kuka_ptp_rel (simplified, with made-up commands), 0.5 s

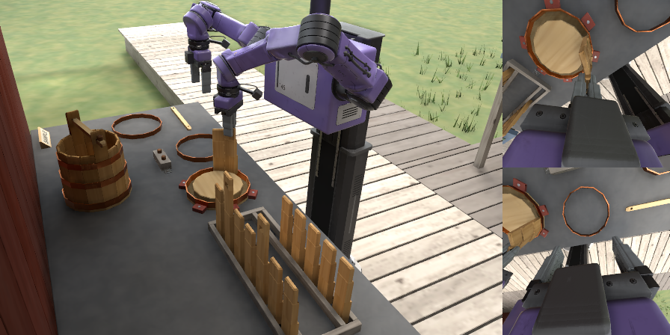R joints 136 77 67 138 -25 -121 111, 330 -250 1053, 0 0 -100, -16 -99 0, 94. L joints 130 10 64 112 -35 -74 45, 355 -31 975, 0 0 -100, -87 -50 0, 8. Torso joints 730. Base. Camera 1002 1007 1595, -49 -70 -52, -82 57 1

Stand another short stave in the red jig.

R: PTP_REL {A1 -0.17, A2 0.10, A3 -0.07, A4 0.09, A5 -0.32, A6 0.17, A7 -0.12}
L: PTP_REL {A1 -1.13, A2 -0.24, A3 -0.20, A4 -0.04, A5 -1.42, A6 0.47, A7 0.46}
L: GRIP(0.0)
SET_torso({t1 1.2})
